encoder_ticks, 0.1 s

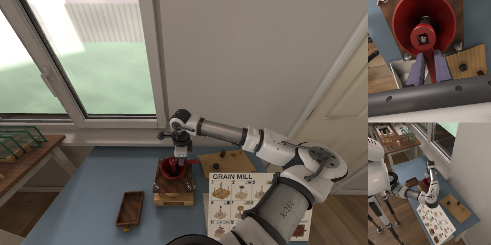R joints 50 98 -83 127 -79 90 -23, 609 94 241, 0 0 -100, 98 19 0, 17. Torso joints 679. Base. Camera 256 16 725, 79 15 -60, 18 -98 0
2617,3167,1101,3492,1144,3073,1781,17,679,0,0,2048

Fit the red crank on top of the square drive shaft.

2617,3164,1093,3493,1137,3069,1782,0,679,0,0,2048
